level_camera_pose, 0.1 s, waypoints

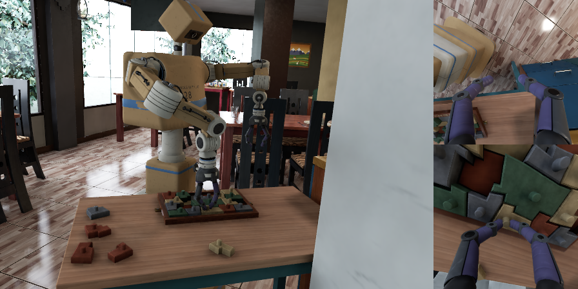R -8 497 1119, 4 100 -2, 82 -2 58, 8, tips 0 -12 146, 0 13 146. L 221 381 1638, 1 100 0, 98 -1 19, 45, tips 0 31 146, 0 -30 146. Base. Camera 1261, 1 23 97, 100 -5 0
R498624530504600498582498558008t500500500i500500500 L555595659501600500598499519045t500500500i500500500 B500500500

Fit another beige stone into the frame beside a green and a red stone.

R498624530504600498582498558000t500506498i500490496 L555595659501600500598499519046
